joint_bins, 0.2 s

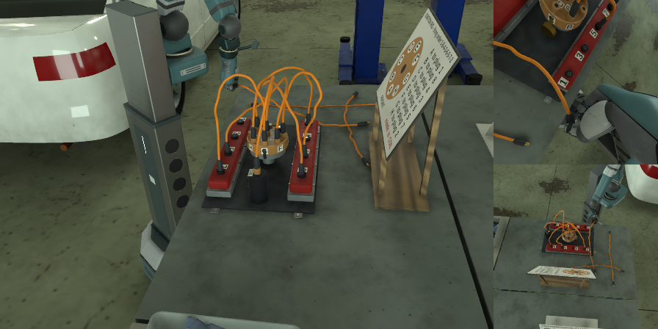R joints 83 11 138 43 68, 130 -263 1020, 51 45 -73, -71 -26 -65, 3, tips 16 34 124, 16 59 125, 7 45 63. Torso joints 724. Base. Camera -732 -1519 1660, 48 68 -55, 79 -61 -7

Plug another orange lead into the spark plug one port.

148 123 126 111 122 0 128 128 128 128 128 128 128 128 128 128 128 128 128
